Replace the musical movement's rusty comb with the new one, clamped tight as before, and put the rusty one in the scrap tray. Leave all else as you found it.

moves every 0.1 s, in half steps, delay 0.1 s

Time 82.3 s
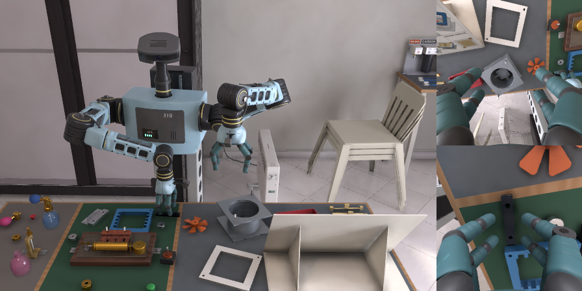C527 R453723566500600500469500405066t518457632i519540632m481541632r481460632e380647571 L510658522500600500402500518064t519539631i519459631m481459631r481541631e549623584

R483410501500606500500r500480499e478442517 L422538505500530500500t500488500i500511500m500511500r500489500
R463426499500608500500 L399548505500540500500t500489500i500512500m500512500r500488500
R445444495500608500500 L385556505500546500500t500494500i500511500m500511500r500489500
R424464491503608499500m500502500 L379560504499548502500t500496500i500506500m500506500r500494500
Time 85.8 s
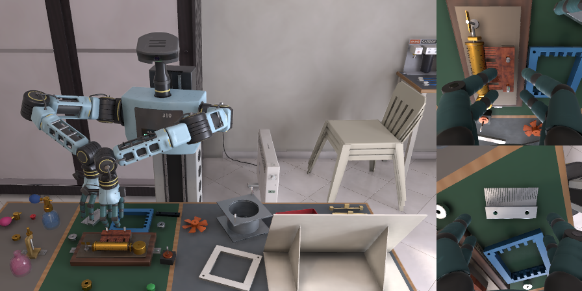C527 R391724558500600500540500592104t518439631i519560632m481561631r481440631e333640600 L415712524500600501499499600032t519524631i519476631m481476631r481524631e483642556

R506548506 L504550500
R504550505 L504554500500498500500
R502544504 L503548502
R502536504e502524489 L503538502
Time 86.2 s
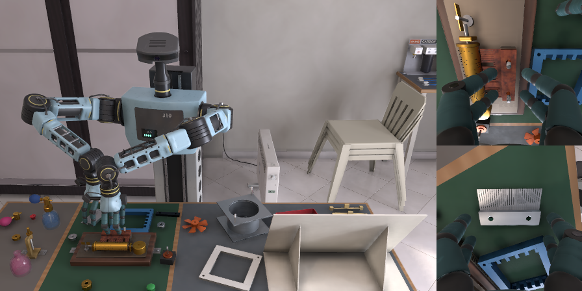C527 R392732559500600500540500592104t518439631i519560632m481561631r481440631e334644597 L416720524501600501499499600032t519524631i519476631m481476631r481524631e483647555

R503522502
L503510502
hold
hold
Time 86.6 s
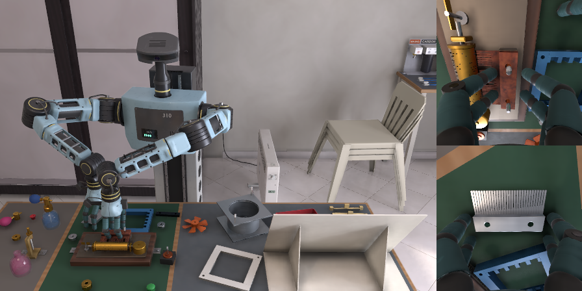C527 R392734559500600500540500592104t518439631i519560631m481561631r481440631e334646596 L416723524500600501499499600032t519524631i519476630m481476631r481524631e483648555

Li500500501m500500501
Rt500503500i500498500m500497500r500504500 Lt500497501i500502501m500502501r500497501
Rt500512500i500489500m500488500r500512500 Lt500496500i500504500m500504500r500496500
Rr500512500 L503500502500500500500t500495500i500504500m500505500r500496500
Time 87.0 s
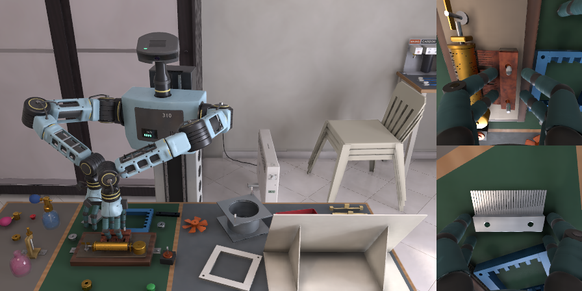C527 R392734559500600500540500592099t518443631i519558631m481558631r481444631e334646596 L416723524500600500499500600029t519522631i519477631m481477631r481522631e483648555

Rt500511500i500489500m500488500r500512500 Lt500494500i500505500m500505500r500495500
Rt500497500i500501500m500488500r500511500 Lt500495500i500505500m500505500r500495500
Rt500502500i500495501m500498500r500502500 Lt500495500i500505500m500505500r500495500
Rt500507501i500488502m500495501r500505501 Lt500500499i500502500m500506500r500495500
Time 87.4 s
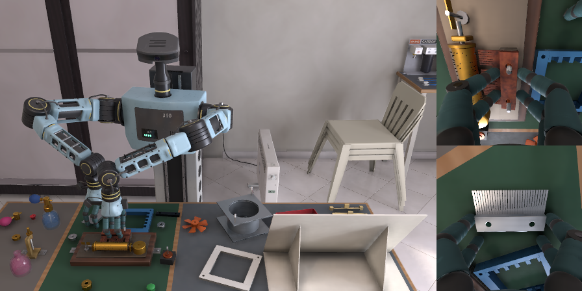C527 R392734559501600500540500592092t518447631i519555631m481548631r481454631e334646596 L416723524500600500499500600021t519518632i519480632m481480632r481517631e483648555

Rt500511501i500486502m500495501r500505501 Lt500497499i500504499m500504499r500497499
Rt500509501 Lt500494498i500509497m500510497r500492497
Rt500510501i500486502m500493501r500507501 Lt500492498i500511496m500511496r500490496
Ri500486501r500506500
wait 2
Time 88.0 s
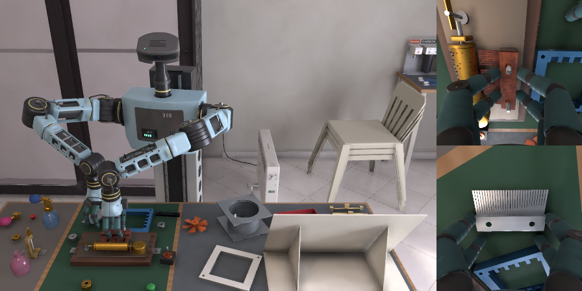C527 R392734559501600500540500592091t518448631i519555631m481547631r481457631e334646597 L416723524500600500499500600019t519517631i519481631m481481631r481517631e483648555

L502486501
Rr500502500 L502468501
L502446501
R501498503501498503500 L501432503e503468507
R501476503501488503500 L503426502e504462509
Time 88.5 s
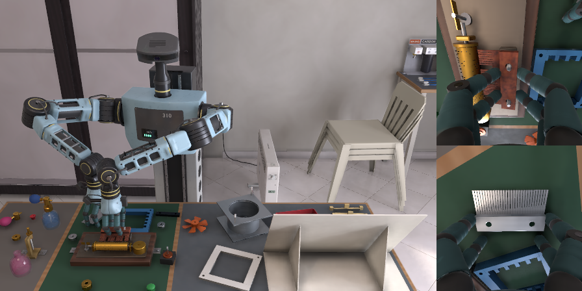C527 R392734559501600500539500592091t518448631i519555631m481546632r481458631e334646597 L416716524500600500499500600019t519516631i519481631m481481631r481517631e484645556

R500446500499472502500 L505422503
R502408501499442502500t500509500m500495500r500504500 L525414508500498500500
R505382499499414502500 L552410515500496500500
R515384486499394502500 L590432522
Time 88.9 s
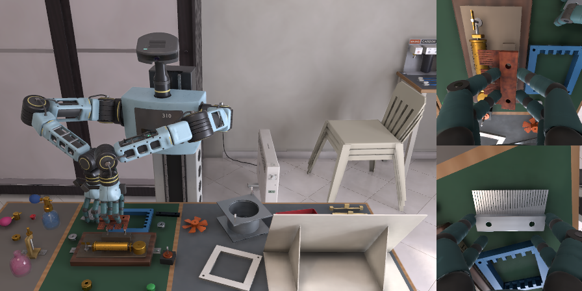C527 R392724559500600500519500598091t518448631i519555631m481541632r481460631e333641600 L417704524500600500498500600019t519516631i519481631m481481631r481517631e488637557

R529400468499386502500 L618460525500496500500e616456505
R548430440500384500500 L635484528500496500500e629466510
R563458419502384501500 L640496528e631476519
R575480403500384500500 L638498530503496499500e630488525
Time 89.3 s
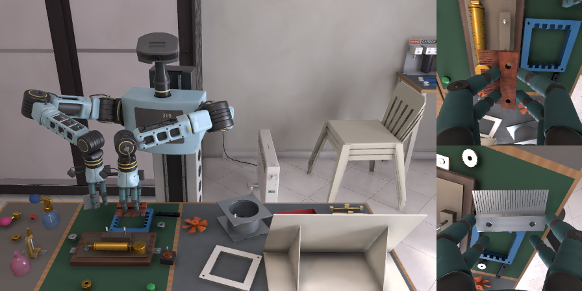C527 R397709552500600500454500589091t518448631i519555631m481539632r481462631e338638595 L437697528500600499496501600019t519516631i519481631m481481631r481517631e510630558

R582492395500384500500 L639500533503496499500e627496533
R585500395498384499500 L639498533501494498500e624504542
R578508402496388500500 L638500534e622512550
R557526429496406500500 L637498532501496498500e618520560
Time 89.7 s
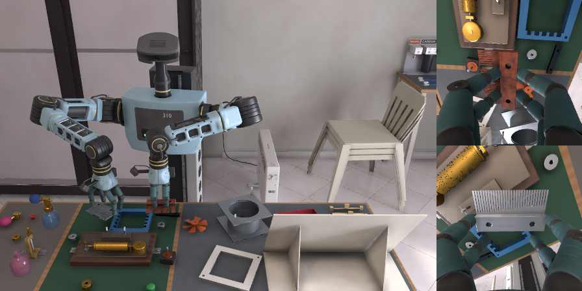C527 R412708532500600502405500531091t518448631i519555631m481539632r481462631e355641581 L463697533499600499493501600019t519516631i519481631m481481631r481517631e532630565

R531540460496430500500 L637500532e614530567
R510536487497460498500 L636500533501496498500e609540575
R499520497497482498500 L635500532e603550581
R496506502498494499500 L635498532501496498500e593560586
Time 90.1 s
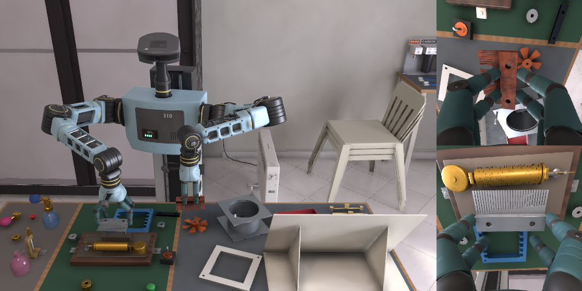C527 R416713526500600501400500500091t518448631i519555631m481539632r481462631e360645577 L484697537499600499491500600019t519516631i519481631m481481631r481517631e553636578

L635500532502496497500e583570590
L636500533502496497500e573580596
R499498502 L636500533502496497500
L635500532501496498500
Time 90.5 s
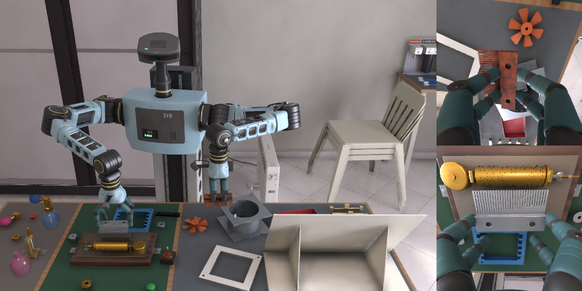C527 R416714526501600500400501499091t518448631i519555631m481539632r481462631e360645577 L507697542499600500489500599019t519516631i519481631m481481631r481517631e567650595

L635500532501496498500
L635500532502496497500
L635498532502496497500e508568575
L635500532502496497500e503546572
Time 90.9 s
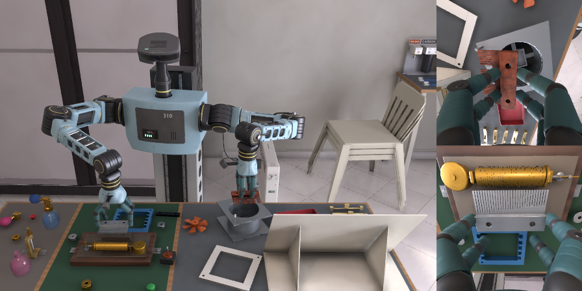C527 R416714526501600500400501499091t518448631i519555631m481539632r481462631e360645577 L533697548499600500487500599019t519516631i519481631m481481631r481517631e571666610

L636500533e502524574
L637500532500496496500e501506568
L636502533500496496500e500492566
L629520531499494497500e499478560
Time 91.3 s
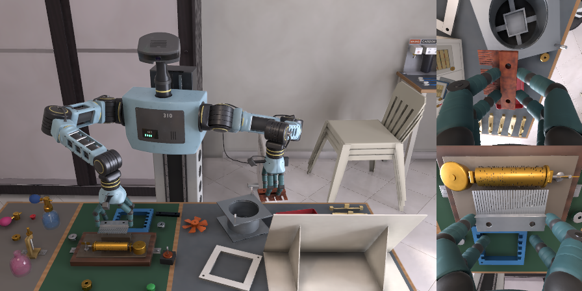C527 R416714526501600500400501499091t518448631i519555631m481539632r481462631e360645577 L554697552499600500485500599019t519516631i519481631m481481631r481517631e571669623

L614544527501494498500e498472557
L582578519e497472543
L547600512500496496500e497484528
L519596507
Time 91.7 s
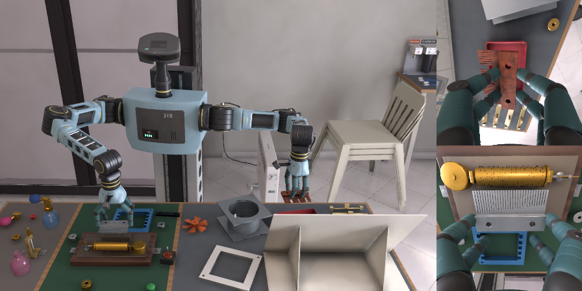C527 R416714526500600500400501499091t518448631i519555631m481539632r481462631e360645577 L572706555499600500482499598019t519516631i519481631m481481631r481517631e571665631

L506576506499498497500
L500544504
hold
hold
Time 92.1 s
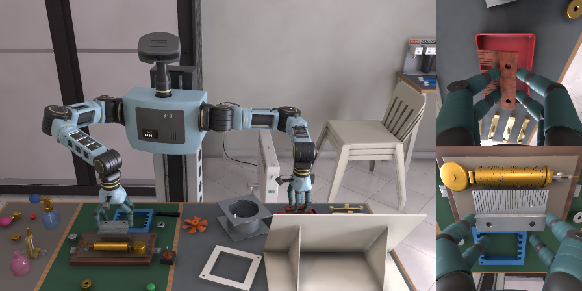C527 R416714526500600500400500499091t518448631i519555631m481539632r481462631e360645577 L573719556500600501481499598019t519516631i519481631m481481631r481517631e571665632

hold
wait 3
R495498504 L495496504
hold
hold
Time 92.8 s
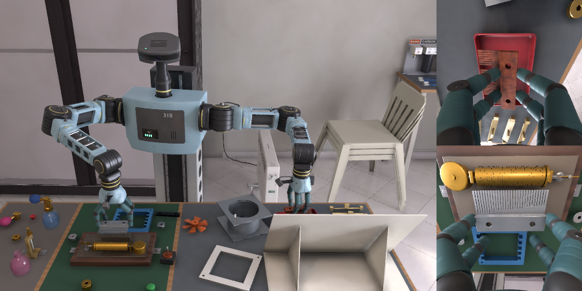C527 R416714526500600500400500499091t518448631i519555631m481539632r481462631e359645577 L573719556500600500481500598019t519516631i519481631m481481631r481517631e571665633

hold
hold
R501500503 L497518505
R502504501 L498536508500498500500
R502506501 L498552508
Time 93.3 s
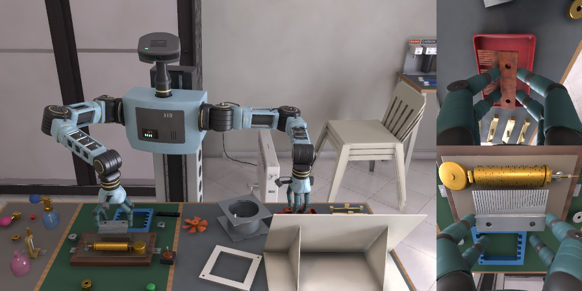C527 R416714526500600500400500499091t518448631i519555631m481539632r481462631e359645577 L573723557500600501481499598019t519516631i519481631m481481631r481517631e570665633

R501506503 L500554504
R499506502 L498546503
R499504502 L498534503
R498504503 L498516503498500499500
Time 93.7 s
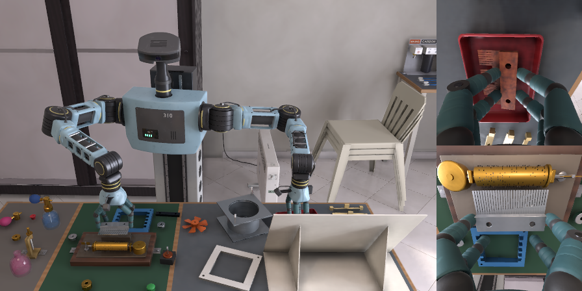C527 R416716526500600500400500499091t518448631i519555631m481539632r481462631e360646577 L573731557500600501480499598019t519516631i519481631m481481631r481517631e571665632

R499504506
R499508506
R499514502 L499500502
R498516499
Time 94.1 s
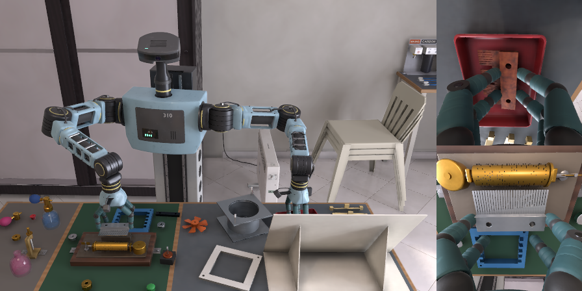C527 R416717527501600500400501499091t518448631i519555631m481539632r481462631e360647577 L573732557500600500480500598019t519517631i519481631m481481631r481517631e571665633

R499514497
R499508502
R499506506
R497510505
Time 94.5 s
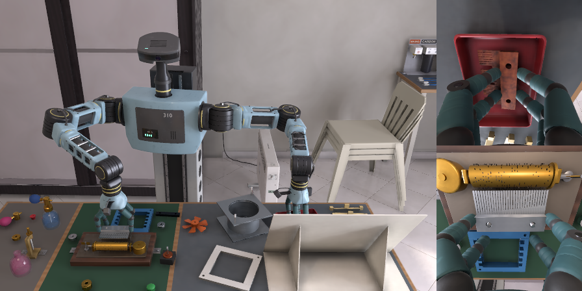C527 R416720527500600500400500499091t518448631i519555631m481539632r481462631e360648576 L573732557500600500480500598019t519517631i519481631m481481631r481517631e571665633

R499516502
R500518500
R500520500
hold
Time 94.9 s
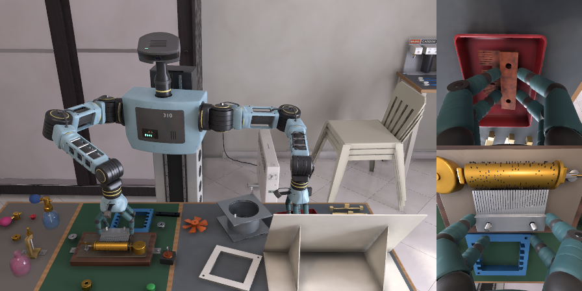C527 R416723526500600501400500499091t518448631i519555631m481539632r481462631e360650576 L573732557500600500480500598019t519517631i519481631m481481631r481517631e571665633

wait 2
R499500502t500506501i500489501 Lt500495498i500507498m500507498r500493497
R499498502t500502500i500496500 L499498502t500498499i500502499m500502499r500497499
Rt500499500i500501500m500501500r500499500 Lt500501500i500499500m500499500r500501500
R499494502t500497500i500503500m500504500r500496500 L499494502t500503500i500497500m500497500r500503500
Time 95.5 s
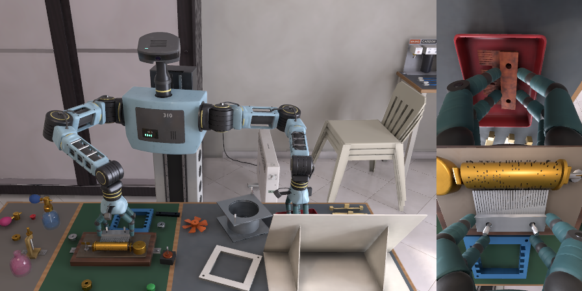C527 R416724526500600500400500499092t518448630i519556630m481539632r481462631e360650576 L573732557500600500480500598020t519517631i519481631m481481631r481518631e571665633

R498482503t500495500i500505500m500506500r500494500 L499482502t500505500i500495500m500495500r500505500e500504500
R498470503t500488500i500511500m500520500r500479500 L499466502t500505500i500496500m500496500e499508502
R498452503t500494501i500508501 L498446503i500499500m500498500
R498442503i500501501m500514499 L498428503r500502500
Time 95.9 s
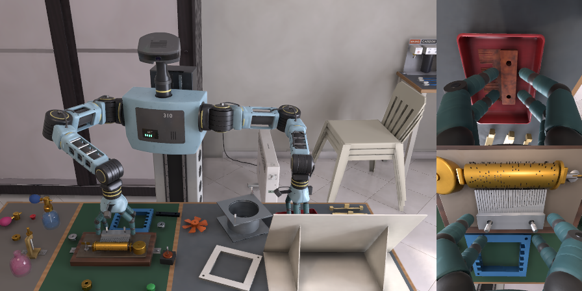C527 R416721526500600500400500499109t518439631i519564630m481551633r481450632e360648576 L573728557500600500480500598030t519522631i519477631m481477631r481522631e570666633

R499444502t500502500i500495500r500493499 L497414501i500501500
R499456502i500494500 L497406501i500500501
R499474502 L497416501i500499500
L499434502
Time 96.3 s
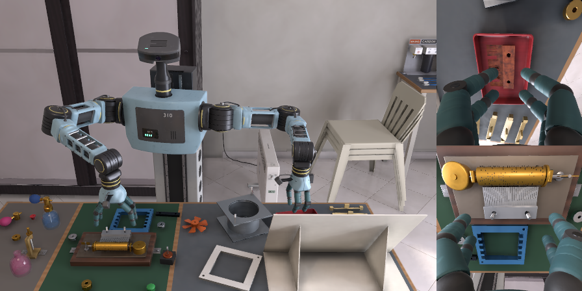C527 R416712526500600500400500499105t518440631i519561631m481560632r481440631e359645577 L573714557500600500480500598030t519523631i519477631m481477631r481523631e570665633

L499460502
hold
hold
hold
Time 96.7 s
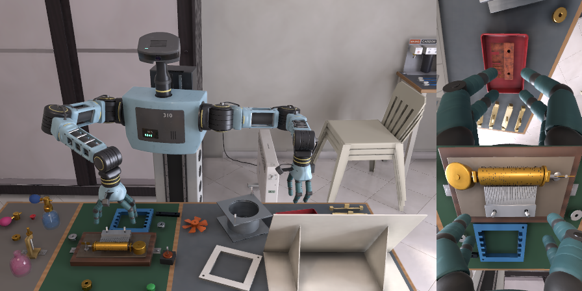C527 R416711526500600500400500499104t518440631i519560631m481560631r481440631e359645577 L573707557500600500480500598031t519523631i519476631m481477631r481523631e571664632

hold
R508498514500490500500t500513500i500488500m500489499r500512500
R521498527500476500500
R543498549500456500500t500512500i500488500m500489500r500512500
R562498568500440500500t500512500i500488500m500488500r500511500e516490496
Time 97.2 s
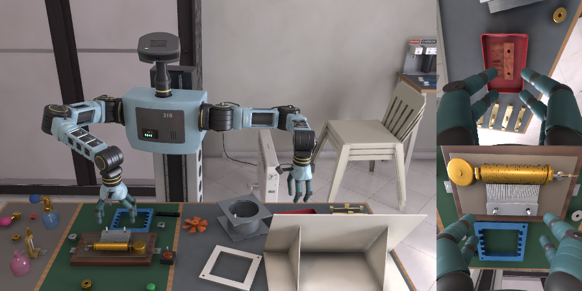C527 R418711529500600500400500491084t518451631i519551631m481551631r481449631e360644577 L573707557500600500480500598031t519523631i519476631m481477631r481523631e571664632

R574500582500426500500t500513500i500488500m500488500r500512500e522488495
R579500590500420500500t500512500i500488500m500488500r500512500
R581500594500416500500t500512500i500488500m500488500r500512500
R583498595500416500500t500512500i500488500m500488500r500512500
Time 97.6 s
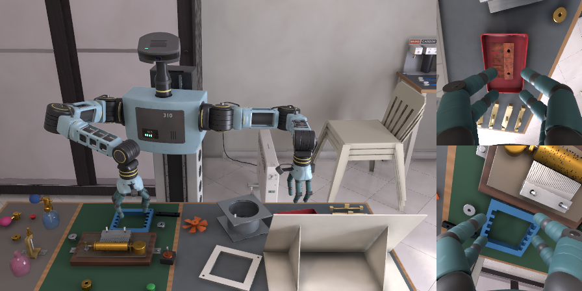C527 R433711544500600500417500445053t518467631i519536631m481537631r481463631e364642576 L573707557500600500480500598031t519523631i519476631m481477631r481523631e571664632

R583498595501416498500t500512500i500488500m500488500r500512500
R582500592501416498500t500505500i500488500m500488500r500512500
R577512586501414498500t500505500i500495500m500495500r500505500
R567526575501414498500i500495500m500495500r500505500
